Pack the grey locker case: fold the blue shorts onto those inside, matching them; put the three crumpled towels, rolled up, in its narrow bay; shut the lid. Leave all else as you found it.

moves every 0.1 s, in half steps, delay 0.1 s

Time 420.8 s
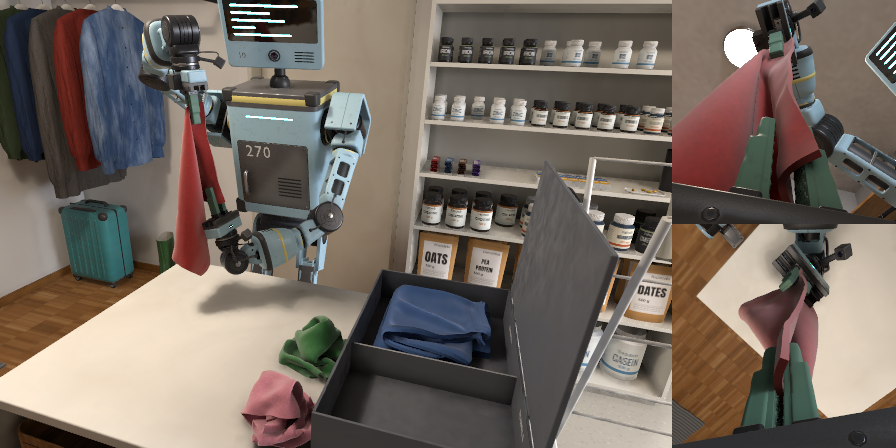C520 R411534539507600506566500424003e367505597 L416578541474404510535500594015e494610574

L500500500500500500495
hold
hold
hold
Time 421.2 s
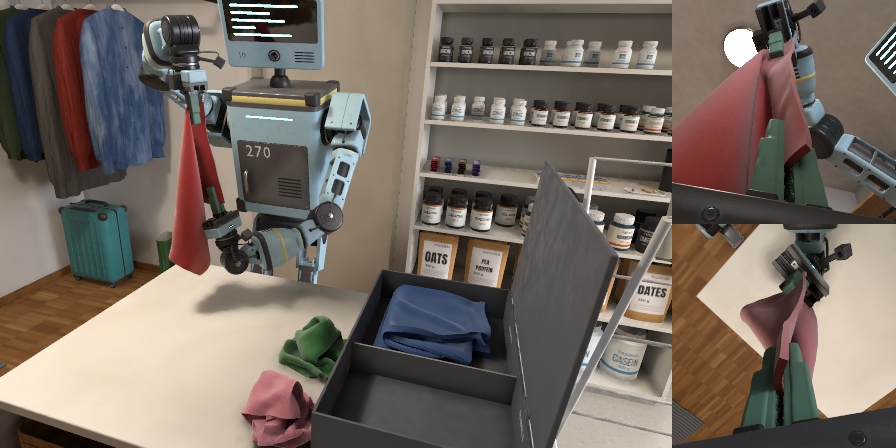C520 R411534539507600506566500424003e367505597 L416578541474404510535500594003e494610574

hold
hold
hold
hold
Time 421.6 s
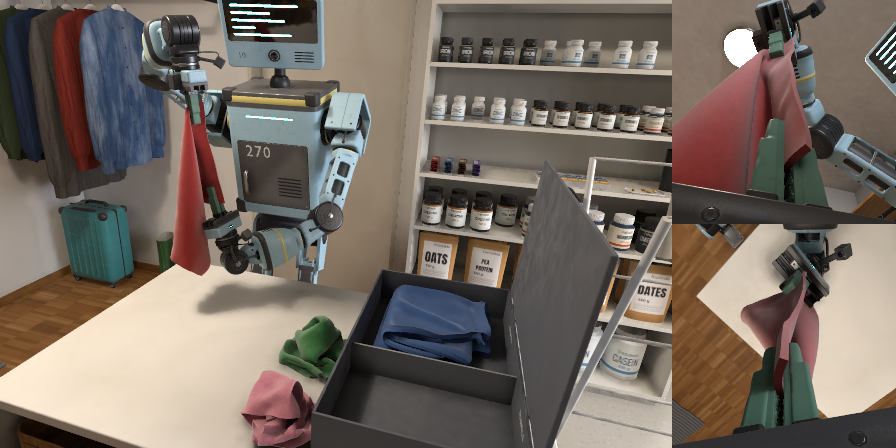C520 R411534539507600506566500424003e367505597 L416578541474404510535500594003e494610574

hold
hold
hold
hold
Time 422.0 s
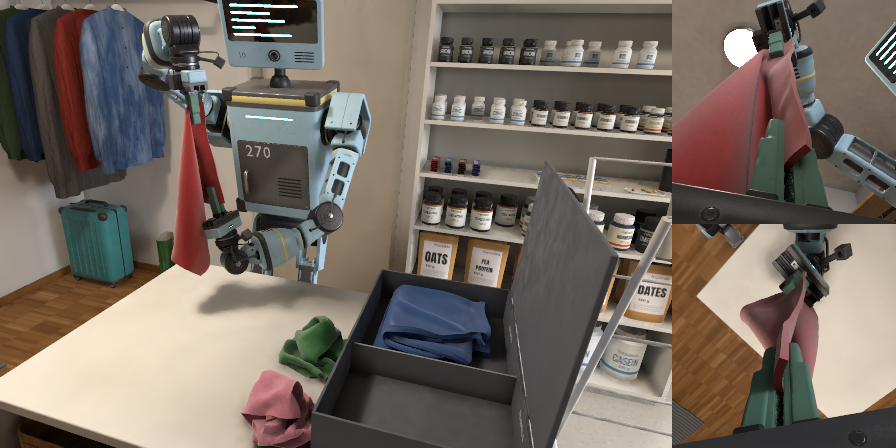C520 R411534539507600506566500424003e367505597 L416578541474404510535500594003e494610574

hold
hold
hold
hold
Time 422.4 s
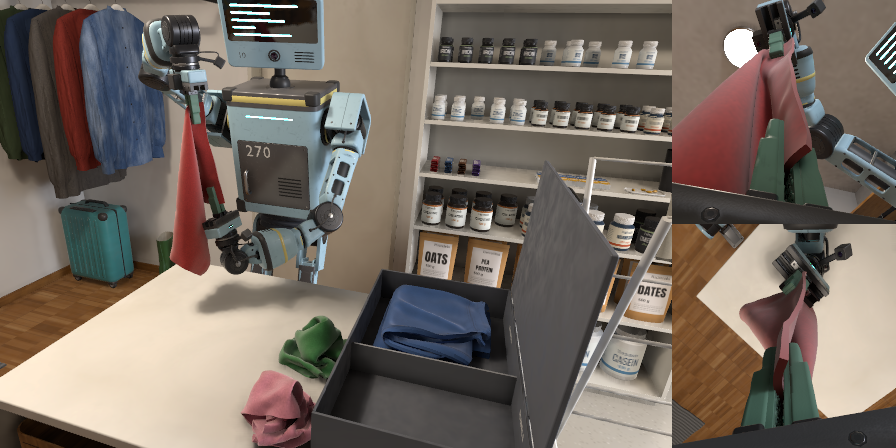C520 R411534539507600506566500424003e367505597 L416578541474404510535500594003e494610574

hold
R500500500502500499500 L502500499
R497500499503504495500 L505498496498500494500
R493502498505510490500 L510496492496500489500e532496483
R491504497506514485500 L512494492496500487500
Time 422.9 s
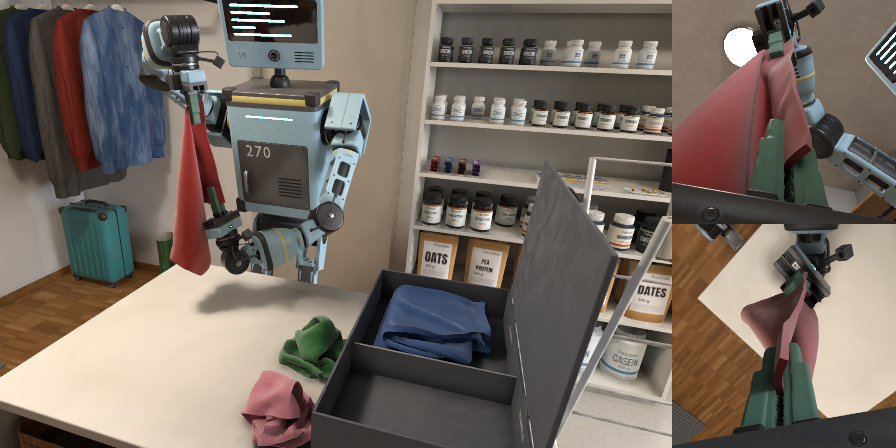C520 R410534538509599507564500424003e367505597 L417578541473404510535500594003e495610574

R492504496506514485500 L511494490496500487500
R491504497506514487500 L510494491496500487500
R491504497508516487500 L511494490495500485500
R491506497508516485500 L511494488495500485500
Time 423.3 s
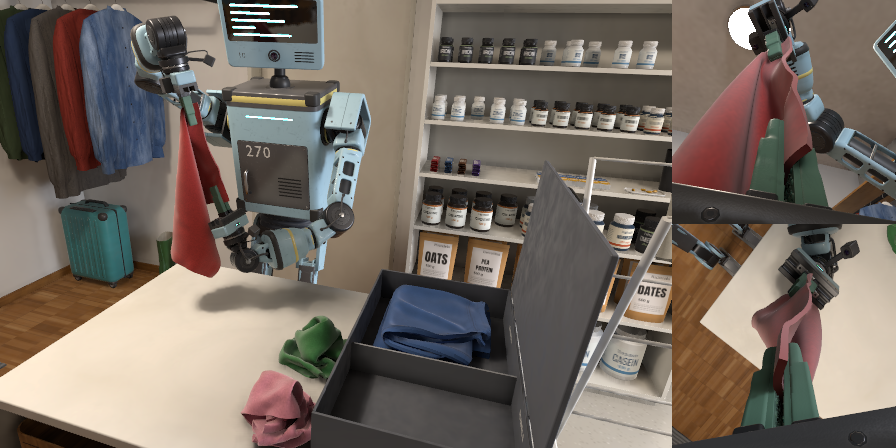C520 R409535538520597510556498417003e363508597 L419576539463408513535500594003e504609570

R492506496508516485500 L511494488493500485500
R491506497508518485500 L509494489493498485500
R491506497508518485500 L511494488495498485500
R491506497507518483500 L511492488495500485500
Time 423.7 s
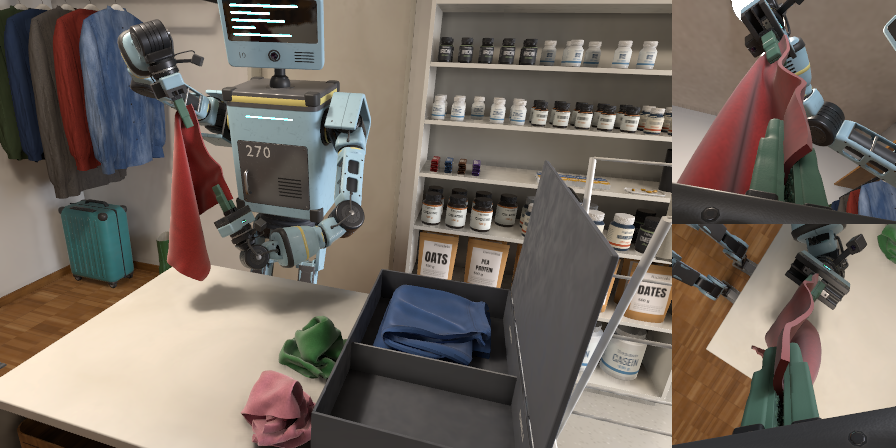C520 R407536537532594513545497411003e359511597 L421575536453414517535500594003e511607567

R491506497507518483500 L511490488494500483500
R490508495507518483500 L508492487494500483500
R490506495507520483500 L508492487494500483500
R488508496509520482500 L508492487494500483500
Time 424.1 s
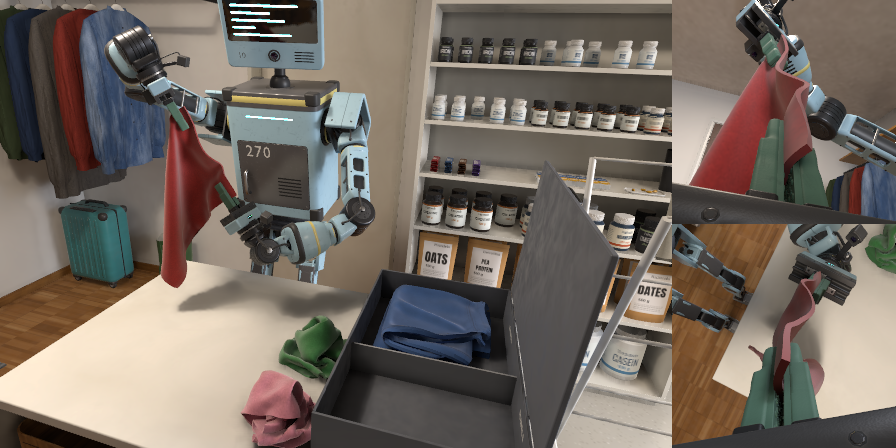C520 R404538536545588513532498405003e354515598 L424573534443421521534500594003e519603564

R489508497509520482500 L508490487492498482500
R490510495505520482500 L508490487494498481500e534468481
R488508496501518479500 L508488487494500483500e532468481
R486510496499520477500 L508488485494500483500e526470483
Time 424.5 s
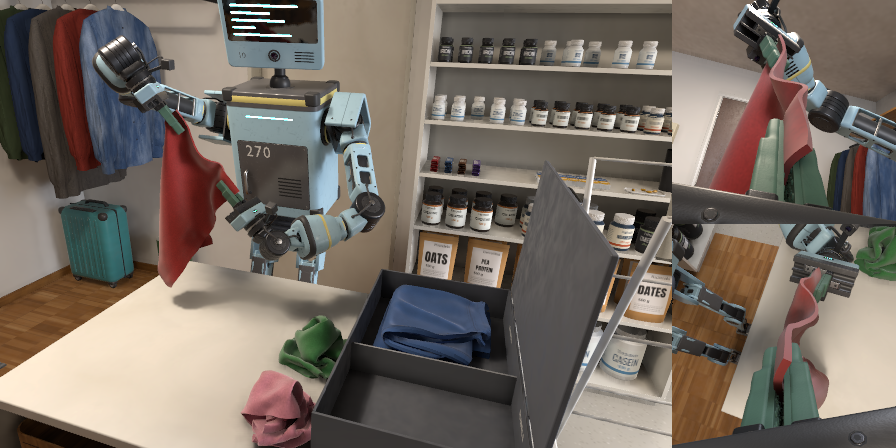C520 R402540535559580510517499402003e347520600 L425571531432430524534500594003e526598560

R485512494499520477500 L506490485494498483500e525472486
R488508496498520480500 L506486485495498485500
R488512496499520479500 L506488485494500483500
R486514496499518477500 L506488485494500483500
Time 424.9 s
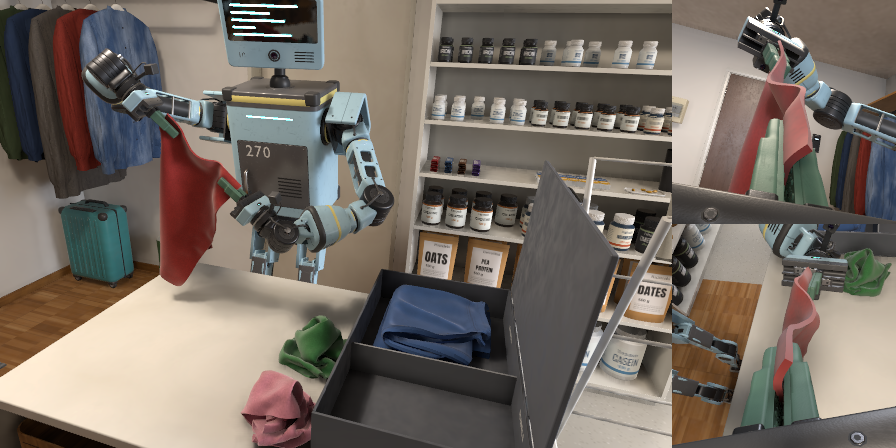C520 R399542534572570500503497400003e338526605 L427569527424441526533500594003e531591557

R485512494497518478500e464526531 L505486484494500483500
R485514494498520480500 L503488484495500485500
R485514494499520479500 L504486486495498485500
R487514494499518479500 L502488487495498485500
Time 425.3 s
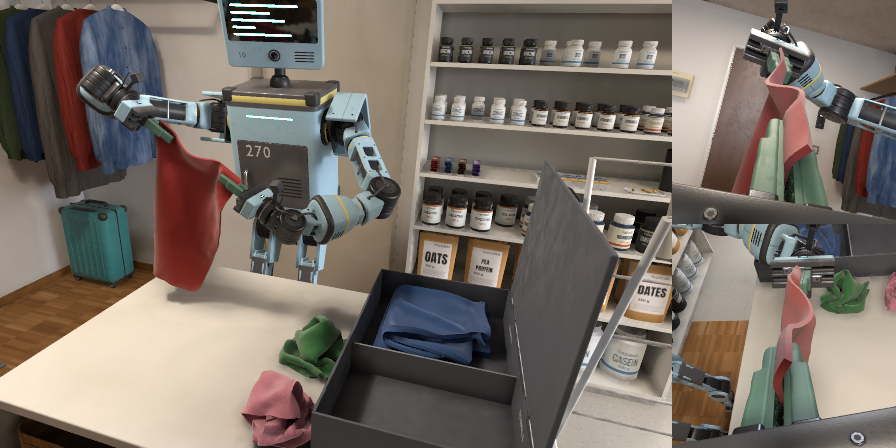C520 R396545533581557488488496401003e330532612 L428566524417452529533500594003e535584554

R487512494498518480500 L501486485495500485500
R487514492498518480500 L501486483495500485500
R489514491498516480500 L501486485495498485500
R491512490498512480500 L501486485494498483500
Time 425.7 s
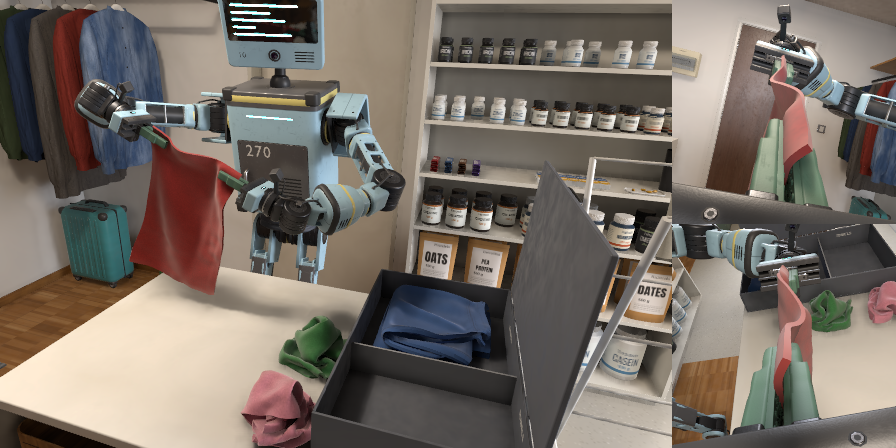C520 R393548531587544476474499403003e324540618 L428563521412463530533500594003e537577551

R491512490496508480500 L501486485494500483500
R491512490493504479500 L499486484494500483500
R492512488493502479500 L499488484494500483500
R491512486493502479500 L499488484494500483500
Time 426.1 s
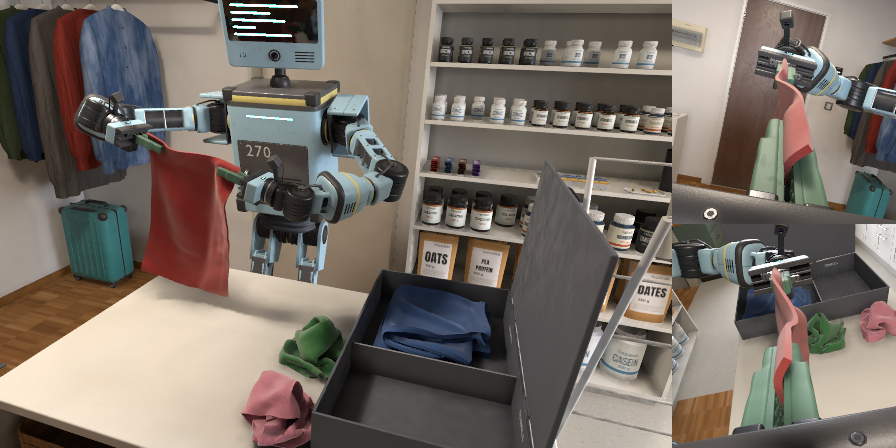C520 R391550529591529470468500405003e322548621 L428560517408476531532500595003e538570549

R492512488493500479500 L497486484494500483500
R492514488493500479500 L496486482495500485500
R491512486494500481500 L496488482495500485500
R491514484494500481500 L496488482495500485500
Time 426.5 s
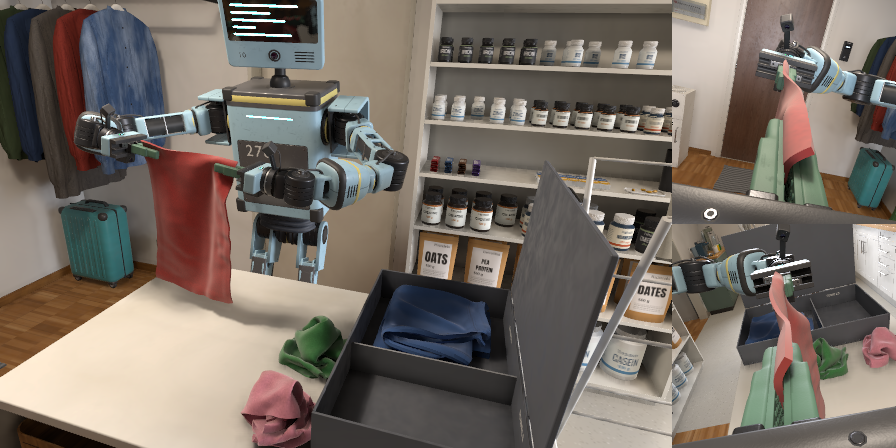C520 R389553526594513468468500405003e323556620 L427558514406489532533500595003e537562546

R492512488494500481500 L497486484495500485500
R496508493 L499490490497498490500
R499502496499502496500
hold
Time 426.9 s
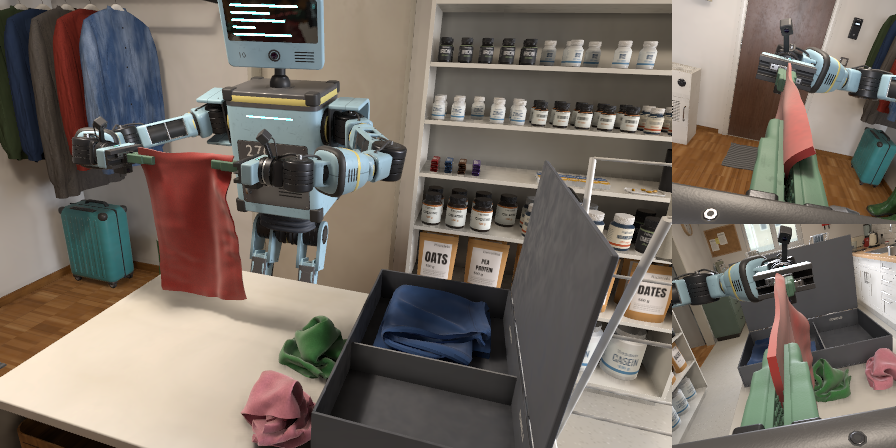C520 R387556524595500468468500405003e325563618 L427555510405500532532500595003e536556545

R500500500
R498502501 L499502498
R497518499502500499500e499524496 L497520497502500499500e498528494
R498542494504500499500e497564490 L497544497504502499500e501572489
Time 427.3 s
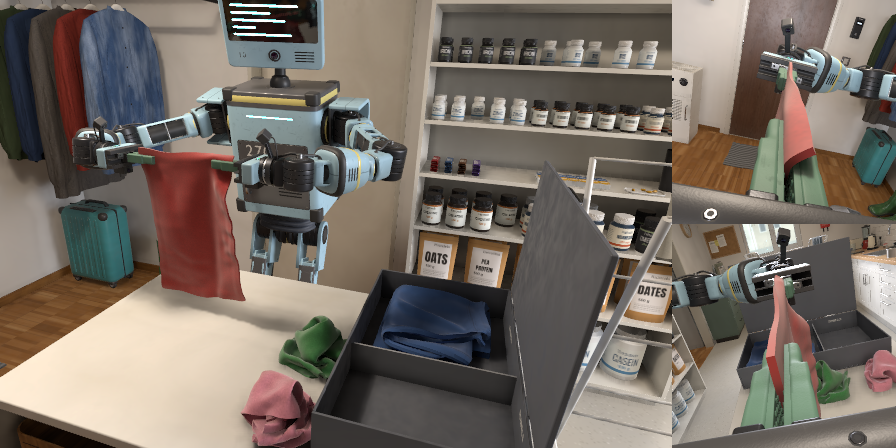C520 R388556524595500468468500405003e326563619 L427556510405500532532500595003e536556545

R500562494506500498500e494594489 L499562496e504604486
R499554498e493596492 L501552497503500501500e504606488
R501536502498500501500e494582494 L503538501e503592491
R501530504e496574493 L502532506498500501500e501580491
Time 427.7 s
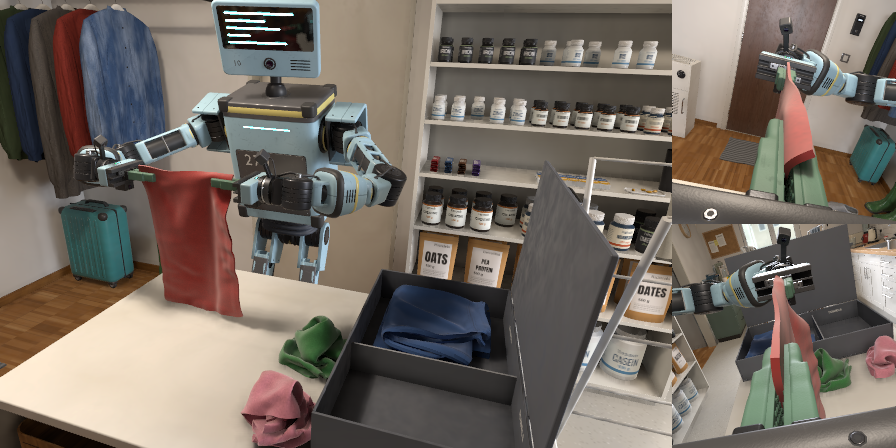C520 R387568522595500468468504405003e325580617 L426568509405500532532497595003e536575543

R501524504496500501500e498568492 L502524506e499574492
R501516504e498564492 L501516504498500501500e495570491
R501502504496502501500e501552489 L501502504497500503500e491558492
R501492502e504526492 L501492504e491530497
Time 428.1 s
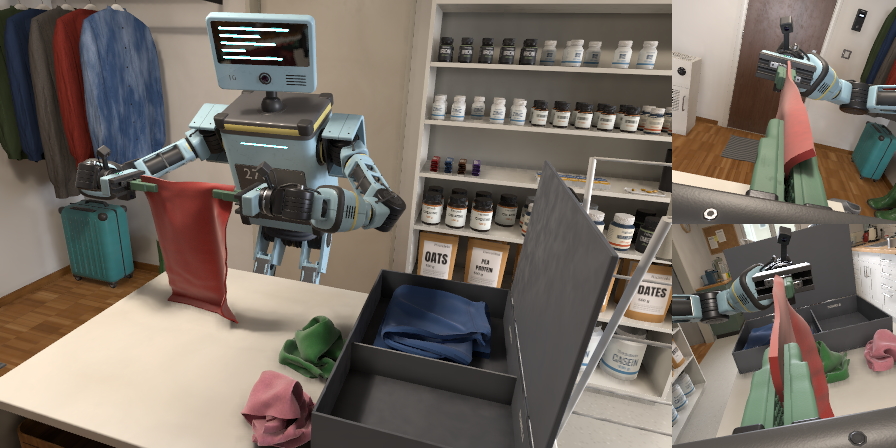C520 R387574523595500468468502405003e324596615 L427574510405500532532498595003e536592541

L501492502
L500500500500500500500
hold
hold
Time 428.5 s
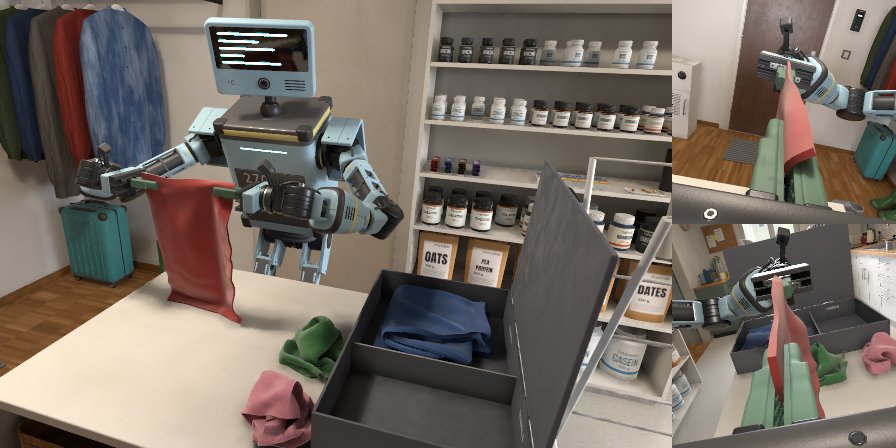C520 R388573524595500468468500405003e325599614 L427572510405499532532500595003e535596541

hold
hold
hold
hold
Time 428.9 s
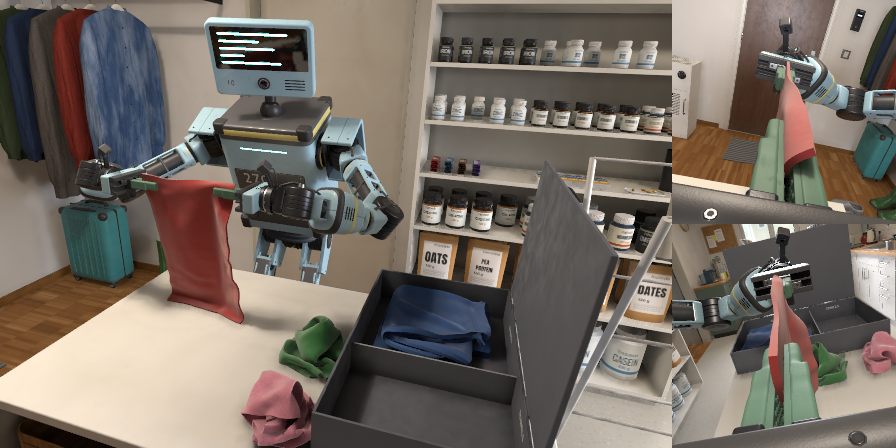C520 R388573524595500468468500405003e325599614 L427573510405499532532500595003e535596541

hold
L500502500
hold
hold
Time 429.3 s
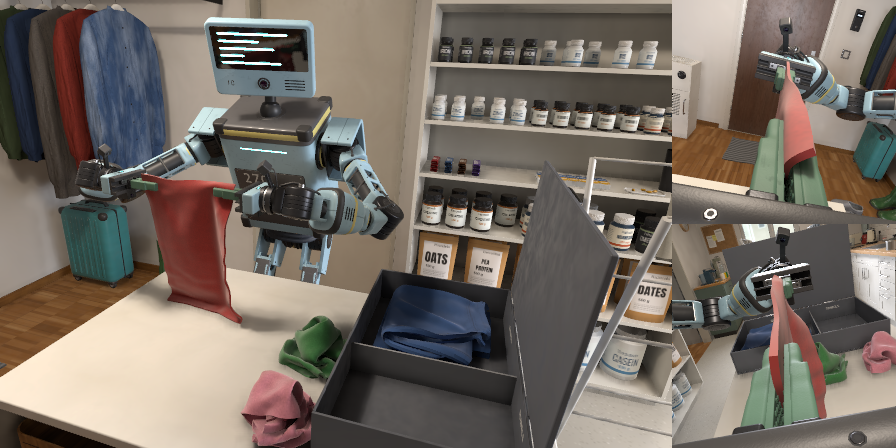C520 R388573524595500468468500405003e325599614 L427573510405499532532500595003e535596541

hold
hold
hold
hold
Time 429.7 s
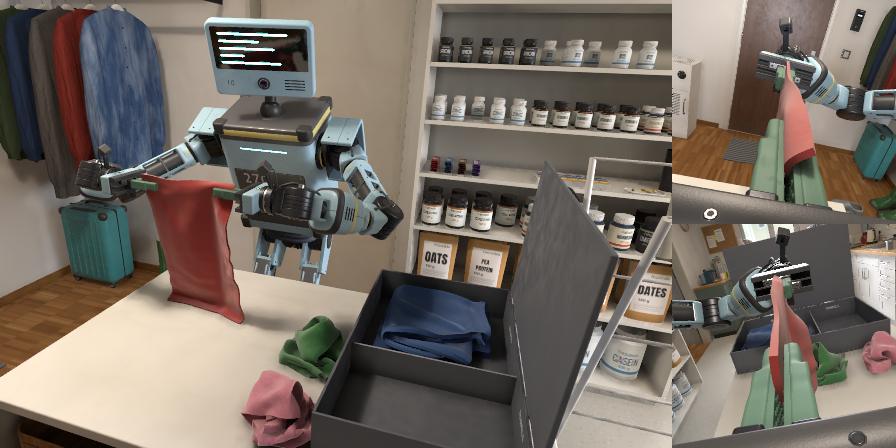C520 R388573524595500468468500405003e325599614 L427573510405499532532500595003e535596541

hold
hold
hold
hold
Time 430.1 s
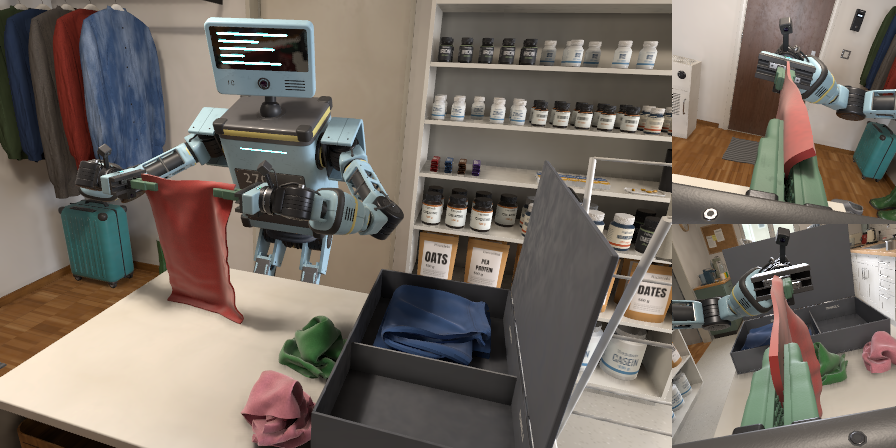C520 R388573524595500468468500405003e325599614 L427573510405499532532500595003e535596541

hold
hold
hold
hold
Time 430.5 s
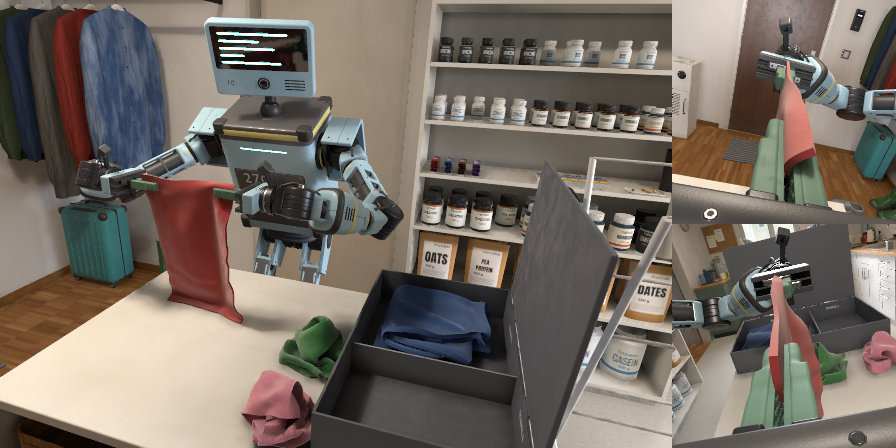C520 R388573524595500468468500405003e325599614 L427573510405499532532500595003e535596541

hold
hold
hold
hold
hold
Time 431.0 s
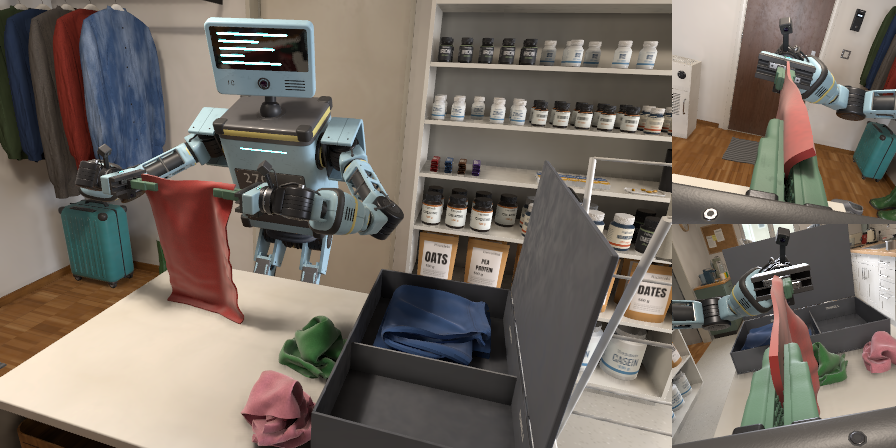C520 R388573524595500468468500405003e325599614 L427573510405499532532500595003e535596541

hold
hold
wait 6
R500498500502500499500 L500498500502500499500
R499490498515500493500 L499490496515500495500
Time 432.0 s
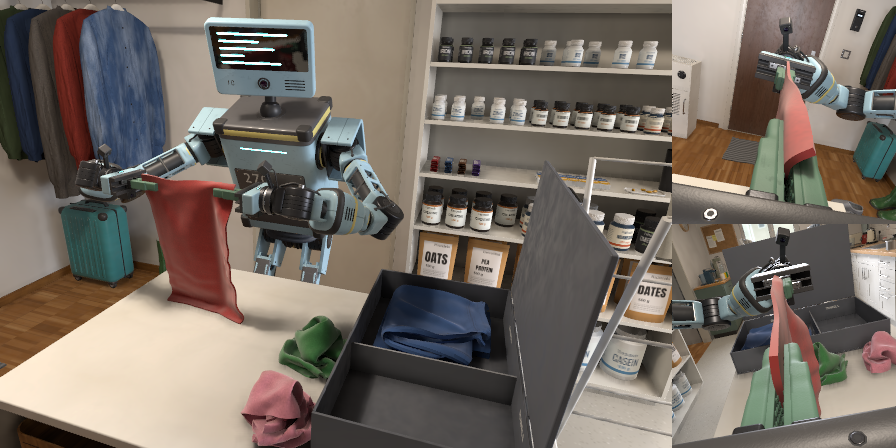C520 R388573524595500468468500405003e325599614 L427573510405499532532500595003e535596541

R498482494528500489500 L496482495529500491500
R496478493534500487500 L496478493534500489500
R496478493535500486500 L498480492536502488500
R498482492536500488500 L498480492536502488500
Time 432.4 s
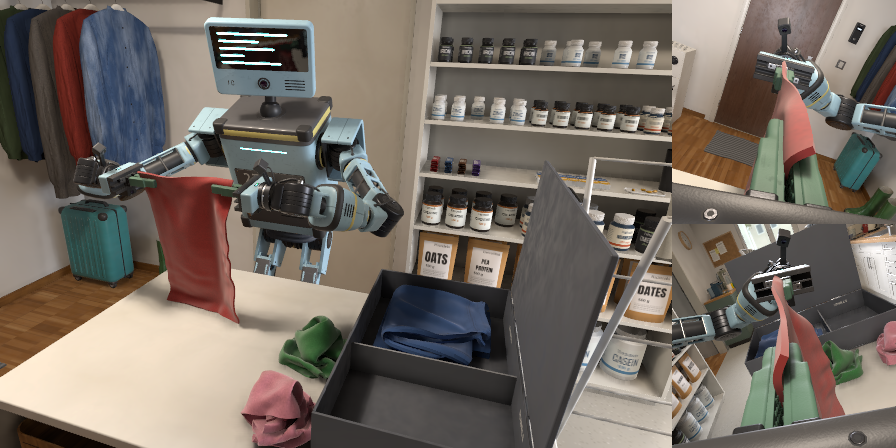C520 R387570523595499468469519407003e324597613 L426570509405499532532482593003e534593539

R499484490536500488500 L496484493536500488500
R497486490535500486500 L498486492537500490500
R497490490535500486500 L497490490537500490500
R497496490535500486500 L497494490537500490500
